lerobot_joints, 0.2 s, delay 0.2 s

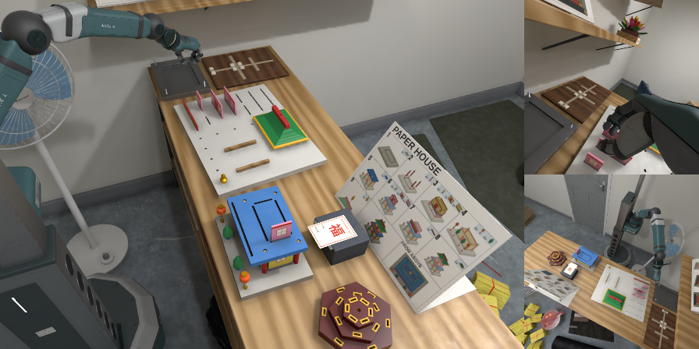R joints 61 43 70 24 32, 445 -637 231, 36 0 -93, 7 -100 2, 16, tips 15 31 125, 24 62 125, 7 63 126. Torso joints 611. Base. Camera -806 -406 928, 64 -27 -72, -38 -93 1
{"j1.pos": 61.2, "j2.pos": 42.6, "j3.pos": 70.0, "j4.pos": 24.3, "j5.pos": 31.6, "grip.pos": 17, "thumb_x.pos": 14.8, "thumb_y.pos": 30.9, "thumb_z.pos": 124.6, "index_x.pos": 23.7, "index_y.pos": 61.9, "index_z.pos": 125.3, "middle_x.pos": 6.9, "middle_y.pos": 62.7, "middle_z.pos": 125.9, "t1.pos": 611.1, "forward.pos": 0.0, "left.pos": 0.0, "turn_left.pos": 0.0}

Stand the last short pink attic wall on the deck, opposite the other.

{"j1.pos": 61.2, "j2.pos": 43.6, "j3.pos": 69.8, "j4.pos": 23.6, "j5.pos": 31.6, "grip.pos": 18, "thumb_x.pos": 14.8, "thumb_y.pos": 30.7, "thumb_z.pos": 124.7, "index_x.pos": 23.7, "index_y.pos": 62.7, "index_z.pos": 125.3, "middle_x.pos": 6.9, "middle_y.pos": 63.6, "middle_z.pos": 125.9, "t1.pos": 611.0, "forward.pos": -0.1, "left.pos": 0.0, "turn_left.pos": 0.0}
